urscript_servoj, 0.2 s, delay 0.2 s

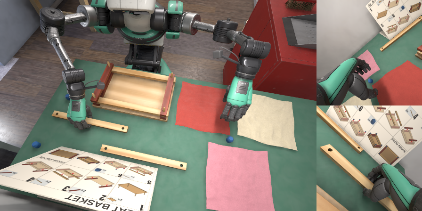R joints 144 30 -117 76 91 -56 46, 750 -139 815, -1 0 -100, 100 3 -1, 22, tips 16 27 124, 21 65 125, 4 63 125, -12 61 122, -28 62 110. L joints 140 55 -84 59 91 -82 -3, 697 422 961, 0 0 -100, -99 14 0, 59, tips 15 -10 124, 21 -84 126, 4 -84 125, -13 -85 122, -28 -87 109. Torso joints 41. Base. Camera 1012 198 1511, -48 -4 -88, -10 99 1
servoj([2.5132, 0.5206, -2.0498, 1.3270, 1.5871, -0.9857, 0.8073]) # right
rq_move(196) # right
set_thumb([0.016, 0.027, 0.124]) # right
set_index([0.021, 0.065, 0.125]) # right
set_middle([0.004, 0.063, 0.125]) # right
set_ring([-0.012, 0.061, 0.122]) # right
set_little([-0.028, 0.062, 0.110]) # right
servoj([2.4502, 0.9647, -1.4727, 1.0385, 1.5881, -1.4329, -0.0539]) # left
rq_move(97) # left
set_thumb([0.015, -0.010, 0.124]) # left
set_index([0.021, -0.084, 0.126]) # left
set_middle([0.004, -0.084, 0.125]) # left
set_ring([-0.013, -0.085, 0.122]) # left
set_little([-0.028, -0.087, 0.109]) # left
set_torso([0.041])
set_base([0.000, 0.000, 0.0000])

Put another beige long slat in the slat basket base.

servoj([2.5151, 0.5196, -2.0463, 1.3216, 1.5906, -0.9912, 0.8024]) # right
rq_move(235) # right
set_thumb([0.018, 0.054, 0.115]) # right
set_index([0.021, 0.049, 0.120]) # right
set_middle([0.004, 0.054, 0.122]) # right
set_ring([-0.012, 0.056, 0.120]) # right
set_little([-0.027, 0.060, 0.110]) # right
rq_move(96) # left
